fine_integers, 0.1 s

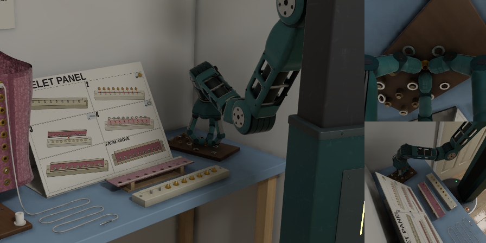R 561 -3 764, 0 0 -100, -76 64 0, 12, tips 0 -14 136, 12 7 136, -12 7 136. Base. Camera -1028 729 1391, 88 -36 -30, -37 -93 3
56070,-273,76412,13232,-28453,-30,1152,0,-1423,13634,1203,695,13619,-1218,703,13637,0,0,0

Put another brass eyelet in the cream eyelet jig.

56075,-272,76404,13232,-28469,-23,1010,0,-1174,13630,1012,592,13619,-1017,616,13634,-15,-3,4
